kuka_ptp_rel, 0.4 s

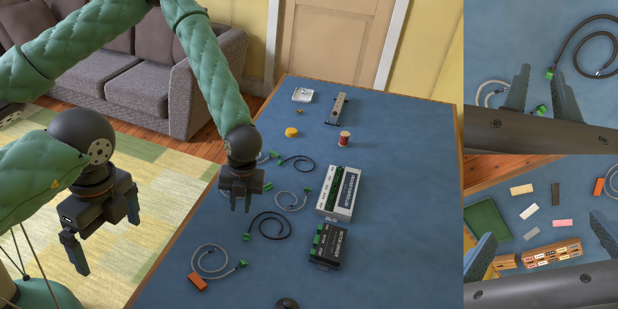R joints 106 25 -86 104 107 -97 80, 689 42 303, 0 0 -100, 0 100 0, 110. L joints -44 134 24 106 116 -58 -37, 745 414 87, -1 0 -100, 94 34 -1, 26. Torso joints 544. Camera 1065 -226 809, -38 70 -61, 87 48 1

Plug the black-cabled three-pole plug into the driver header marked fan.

R: PTP_REL {A1 0.03, A2 0.02, A3 0.02, A4 0.07, A5 0.02, A6 -0.01, A7 0.06}
L: PTP_REL {A1 -5.61, A2 1.75, A3 2.13, A4 -3.31, A5 -0.94, A6 2.37, A7 -5.57}
L: GRIP(23.0)
